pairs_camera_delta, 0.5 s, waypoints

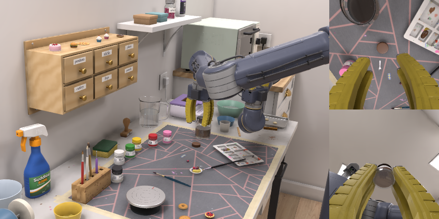R 346 -179 1508, 4 -95 -32, -80 16 -58, 26. L 135 52 1629, -4 95 31, 82 21 -53, 47. Camera 664, 5 -95 -32

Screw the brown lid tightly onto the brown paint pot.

R: position x=+0 y=+0 z=+0 rotation rx=-0.1 ry=+0.2 rz=-0.4 grip=-12 | L: position x=-4 y=+39 z=+14 rotation rx=+0.1 ry=-1.4 rz=+0.0 grip=-1
